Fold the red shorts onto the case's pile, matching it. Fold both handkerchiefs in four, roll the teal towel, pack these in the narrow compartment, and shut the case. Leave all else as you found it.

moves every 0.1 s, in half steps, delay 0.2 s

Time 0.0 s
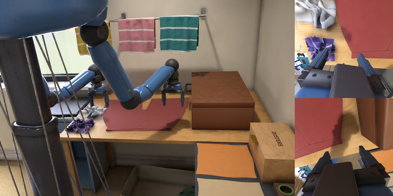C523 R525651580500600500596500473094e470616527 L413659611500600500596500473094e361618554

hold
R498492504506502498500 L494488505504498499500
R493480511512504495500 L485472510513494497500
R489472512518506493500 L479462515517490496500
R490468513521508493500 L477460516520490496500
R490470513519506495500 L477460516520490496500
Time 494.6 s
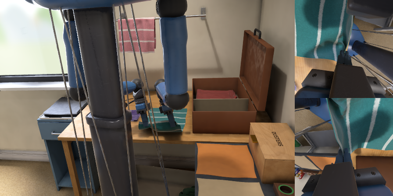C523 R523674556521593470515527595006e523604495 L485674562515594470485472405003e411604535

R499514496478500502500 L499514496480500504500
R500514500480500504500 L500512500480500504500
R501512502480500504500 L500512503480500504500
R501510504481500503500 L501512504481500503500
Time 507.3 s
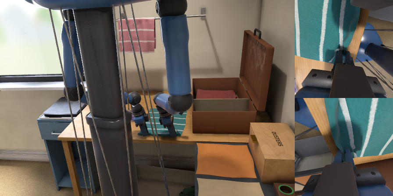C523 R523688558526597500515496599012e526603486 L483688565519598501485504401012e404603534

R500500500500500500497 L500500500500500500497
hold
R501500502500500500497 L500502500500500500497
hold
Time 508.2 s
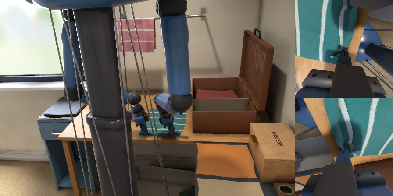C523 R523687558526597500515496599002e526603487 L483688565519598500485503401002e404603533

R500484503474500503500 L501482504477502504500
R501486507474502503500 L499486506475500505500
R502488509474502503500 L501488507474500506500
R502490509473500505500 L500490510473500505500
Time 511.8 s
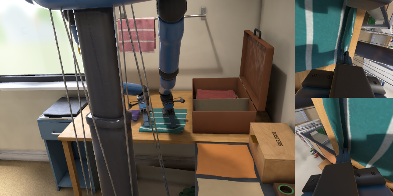C523 R525684573515573433512566574016e519592550 L485683580509574434488435425020e438601564

R500496503502500499500 L501496504502500499500
R502496512507500499500 L502494512507500499500
R504494517514500498500 L503494519514500498500
R504492520516500497500 L504492520516500497500
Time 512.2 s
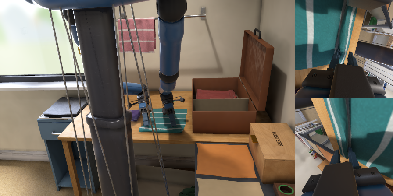C523 R525683574516574435512564576028e519594546 L486682581509576435487436424028e437601562

R504490520516500497503 L504490520516500497503
R502484514516500497500 L502484514516500497500
R501478504517500496500 L501478504517500496504
R500476500517500496500 L500476500519500497500
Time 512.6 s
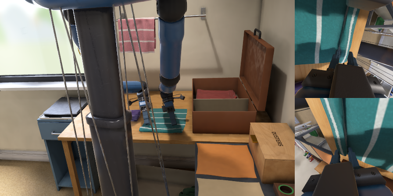C523 R526681579517581444513554583028e520597539 L486681585510583445486446417028e434602558

R500476497519500497503 L500476497519500497500
R498480491523500496500 L498480488522500495500
R496486480526500494503 L497486481527500495505
R495488475527500495500 L496488477527500495500
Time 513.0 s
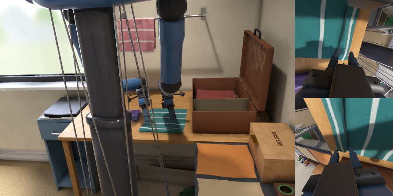C523 R526676579519588457514541590034e520602525 L486675585512590458485459410032e428604549

R496490477527500495500 L495488475527500495500
R495496475527500495500 L494496474527500495500
R495504473527500495505 L495504473527500495505
R497506471527500495500 L497508471526500494500
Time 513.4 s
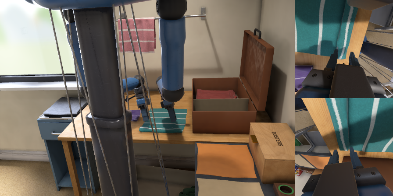C523 R525673573523595479516518597037e521605507 L485673580516597480484483403037e417605538

R495506473525500495500 L495506473525500495500
R496504483516500497500 L497502484516500497500
L499500496
R501500502
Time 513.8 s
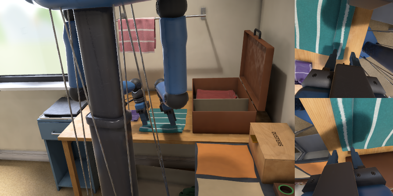C523 R524674568525597495516501599042e524604493 L484674574518598496484499401042e408603533

hold
hold
hold
R499514498500500500497 L500514500500500500497
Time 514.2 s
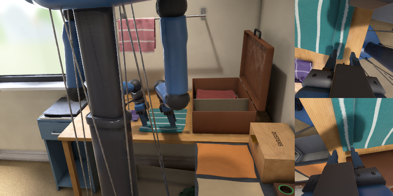C523 R524674568525597496516500599042e524604493 L484674575519598497484500401042e408603533

R499528498502498499500 L501530502502498499500
R499532498 L503534503
R500532500503500500500 L501532504502500499500
R498528501 L501528504
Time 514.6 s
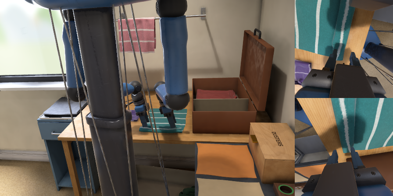C523 R524678567526596497515500599042e524604493 L485678575519598498485501401042e408604533

R500522500503500500500 L501522502503500500500
R501520502 L500520500
R501518502503500500500 L498520501502500499500
R498510501503500500497 L498512501502500499497
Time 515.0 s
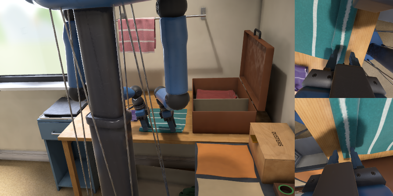C523 R524684568526597498515498599039e523604494 L485684575519598499484502401039e410604534

hold
R500500500
hold
hold
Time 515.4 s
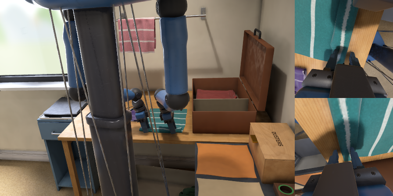C523 R524686568526597499515497599039e524604494 L485687576520598500484503401039e410604534

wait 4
R498500501
hold
hold
hold
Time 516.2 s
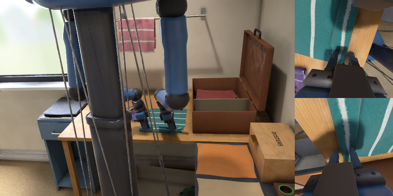C523 R524686568526597499515497599036e523604494 L485686576520598500484503401036e410604534

hold
R502502499 L501502502
R502504499
R500504500
R501504502
L502502499
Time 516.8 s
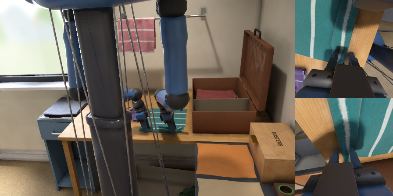C523 R524687568526597499515497599036e523604494 L485687576520598500484503401036e410604534

R500502500
hold
hold
R502500499
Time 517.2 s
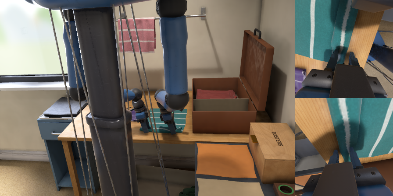C523 R524688568526597499515497599036e523604494 L485687576520598500484503401036e410604534

hold
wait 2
L500502500
R500502500
hold
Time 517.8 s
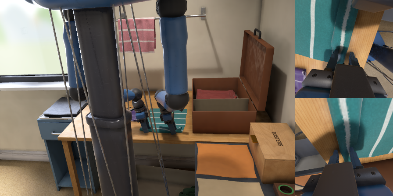C523 R524688568526597499515497599036e523604494 L485687576520598500484503401036e410604534

R500502500
L500502500
hold
L500502500
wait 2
R502502499499500498497 L500500500500500500497
L500502500
hold
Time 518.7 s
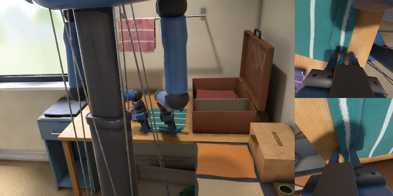C523 R524688568526597500515496599036e523604494 L485687576520598500484503401036e410604534

R500502500498500501497 L500502500500500500497
hold
R502504499500500500497 L502500499500500500497
L502502499
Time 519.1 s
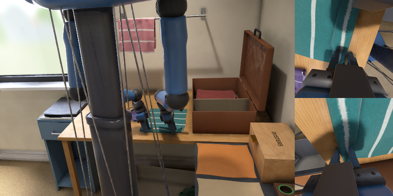C523 R524688568526597499515497599030e523604495 L485688576520598501484504401030e410604534

R500502497500500500497 L500502500
L500502500498500501497
hold
R502504499
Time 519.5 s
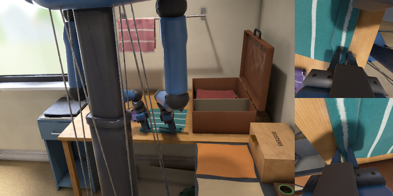C523 R524688568526597500515496599025e523604494 L485688576520598501484504401024e410604534

hold
R500502497497500500497 L500502500500500500497
L500504500
R502504499500500500497 L500504500500500500497
R502504499500500500500
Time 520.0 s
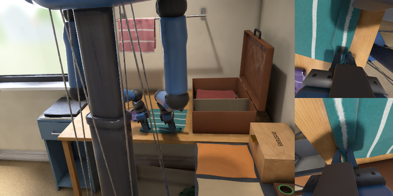C523 R524688568526597499515497599022e523604495 L485688576520598501484504401021e410604535

R502504499497500500497 L499502498498500501497
hold
R500502497500500500497 L500504500499500498497
R500504497500500500500
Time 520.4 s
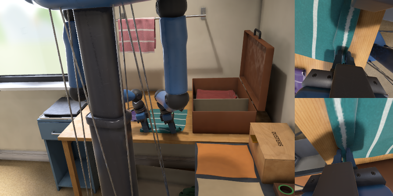C523 R524688568526597499515497599017e523604495 L485688576519598501484504401016e410604535

R502504499500500500497
L500502500500500500497
hold
R500500500500500500500 L501500502
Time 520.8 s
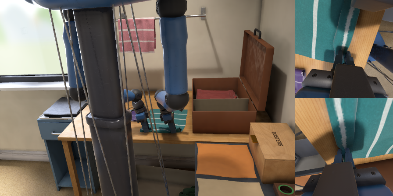C523 R524688568526597500515496599012e523604494 L485688576520598500484504401012e410604534

hold
hold
hold
hold
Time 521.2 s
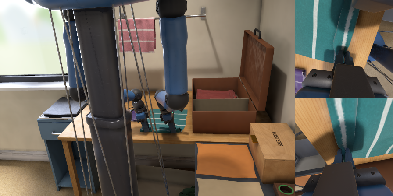C523 R524688568526597500515496599012e523604494 L485688576520598500484504401011e410604534

R501500502500500500497 L500500500500500500497
R501500502500500500507
L500500500
R500500500
R500500500500500500507
hold
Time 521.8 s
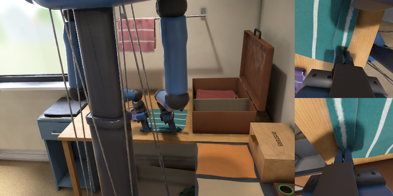C523 R524688568526597500515496599011e523604494 L485687576520598500484504401011e410604534

R500500500
L500500500500500500497
hold
hold
hold
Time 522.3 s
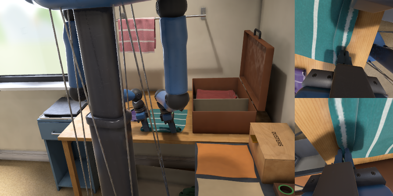C523 R524688568526597500515496599011e523604494 L485687576520598500484504401003e410604534

R500496490 L495498488
R496492480 L492494478
R495490475 L491494474501500502500
R496490477502500499500 L494492474
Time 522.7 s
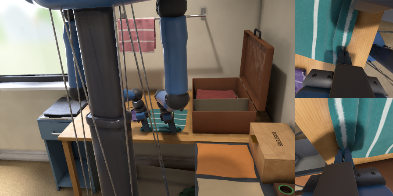C523 R524687567526597500515496599010e524604492 L485687574520598500484504401003e408604534

R496490477 L495492473
R496490477 L494492474
R496492480497502500500 L495492478
R496492483494502499500 L495492481496500501500
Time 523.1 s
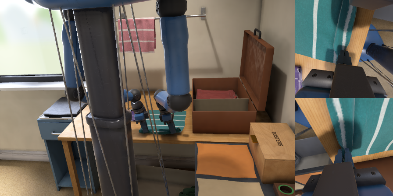C523 R523685562526597501515495599010e526603487 L484685568519598501484504401003e404603533

R497492490490500500500 L498492488491500502500
R499494496484500503500 L499494493484500503500
R500494500480500504500 L502492499480500504500
R503492503478500505500 L503492503478500502500
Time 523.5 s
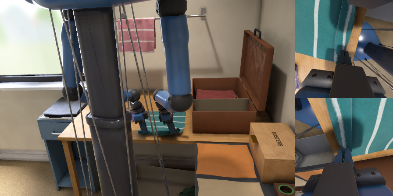C523 R522683558526596495516501599010e525604488 L483683565519598497484500401003e404603533

R501492504477500504500 L501494504477500504500
R501494507477500504500 L499494506475500505500
R501496507474500503500 L501496507475500505500
R502496509473500505500 L502496512475500505500
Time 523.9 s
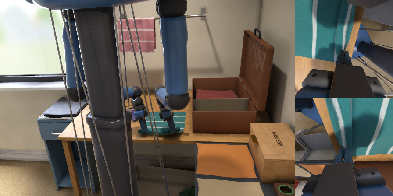C523 R523682559523595479515518597010e523605497 L483682565516597480485482403003e411604534

R503496513473500505500 L503496513473500505500
R503496516473500505500 L503496513471500506500
R502498514473500505500 L502498514473500505500
R502500514474500503500 L502500514473500505500
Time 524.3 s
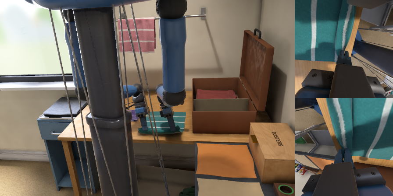C523 R523681561520589460514538591010e521604511 L483681568513591461486462408002e420605540

R502502514477500504500 L503502513475500505500
R503504513477500504500 L503506513478500505500
R503508513477500504500 L500508513478500505500
R500510513480500504500 L502508514480500504500
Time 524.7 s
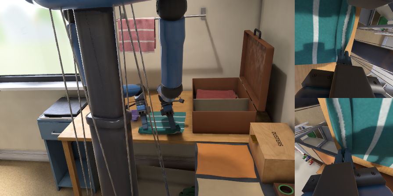C523 R524681565518580443513555582010e520601527 L484681571510582443487445418002e429604550

R500510513483500504500 L503510513481500503500
R502508512483500504500 L502510512481500503500
R502504506488500502500 L501504507488500502500
R501500502 L501500502496500501500
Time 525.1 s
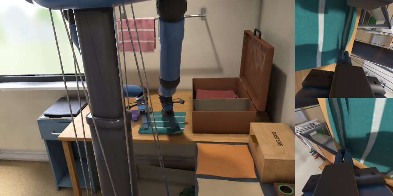C523 R524683567516571431511568572010e519594546 L484684573509572431489432428002e437601561

hold
R500500497500500500500
hold
hold
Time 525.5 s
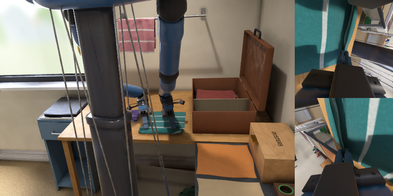C523 R524684568515568429511571570010e519592549 L484684574508569428489429430002e438601563

hold
hold
hold
R500498503 L501500504
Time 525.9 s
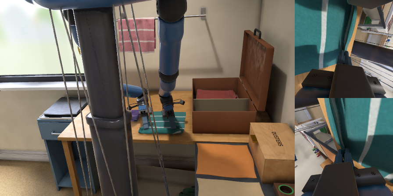C523 R524684568515568428511571570010e519592549 L484684574508569428489429430002e438601563

R499500508503500500500 L502500512503502500500
R500502513 L503500513504502499500
R502502512503500500510 L503500513504500499513
R502498512504500499506 L502498512
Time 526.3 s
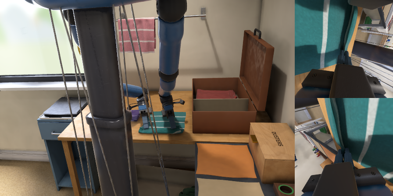C523 R524684569515569429511570570010e519591551 L485684576508570429489430430002e439600564

R501498507504500499512 L502498509504500499519
R500496503 L500498503
R501496502503500500514 L500496500503500500525
R500496500 L500496500
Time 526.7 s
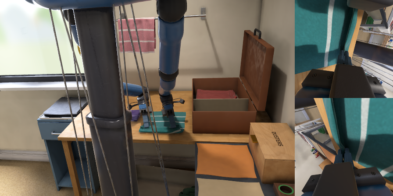C523 R524684571515571431511568572020e519592550 L485684578508572431488432428008e438600564

R501496502504500499508 L501496502503500500500
R502494512509500498500 L502494512509500498500
R503494519513500497500 L503492519513500497500
R504492523516500497500 L502492522516500497500
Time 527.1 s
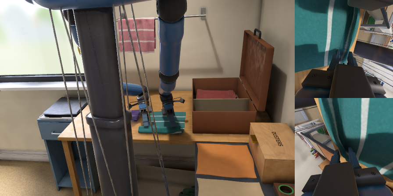C523 R525683572516573433511566574029e519594546 L485683578508574433488434426027e437601562

R504490520516500497500 L504490520516500497503
R503482513517500496500 L503484513517500496500
R501476504520500496503 L501476504520500496504
R500472500523500496500 L500470500523500496500
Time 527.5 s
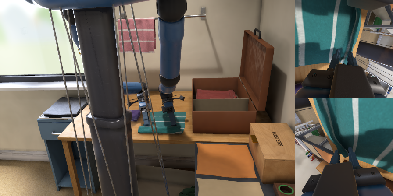C523 R525680577518581444513555583029e520598538 L486680583510582444487445417027e434603558

R499472496523500496506 L500470497523500496503
R497478487525500495500 L498478488525500495500
R496486480527500495500 L496486480527500495503
R496488477527500495500 L495490475527500495500
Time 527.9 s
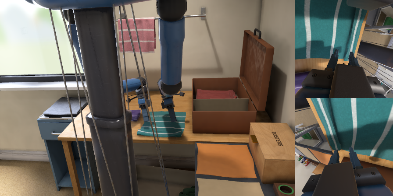C523 R525674576520589459514538591035e520603523 L486674582513591460485462409034e426604548

R495490475527500495504 L497490474527500495500
R497498474527500495500 L497498474527500495500
R497506474527500495500 L495506475527500495500
R495508475527500495500 L495508475527500495500
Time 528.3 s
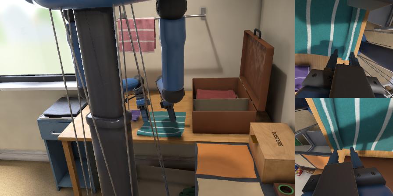C523 R524672571522595477515520597039e521605504 L485673578515596478484480403037e416605537

R496508477525500495500 L496508477525500495503
R498506486516500497500 L497504487515500496500
hold
hold
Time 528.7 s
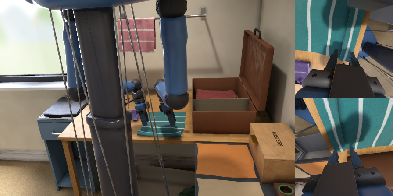C523 R524674566526597495515501599039e524604491 L484674572518598496484499401037e407603532

R500500503
hold
hold
L500500497
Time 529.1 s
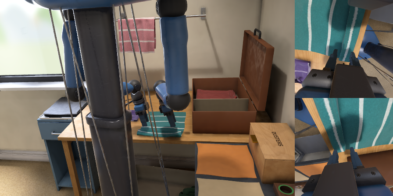C523 R524674566526597496515500599039e524604491 L484674573519598497484500401040e406603532

hold
hold
R498508491 L499506493
R497514481 L497514484503500500497
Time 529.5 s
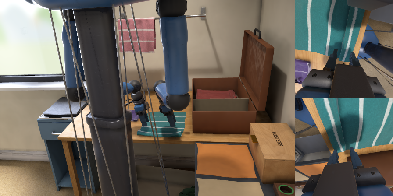C523 R524674566526597496515500599039e524604491 L484674572519598497484500401040e406603532

R496516477 L496516480
R496516477 L496516480
R498516478503500500500 L495516481
R496516480503500500497 L495516481
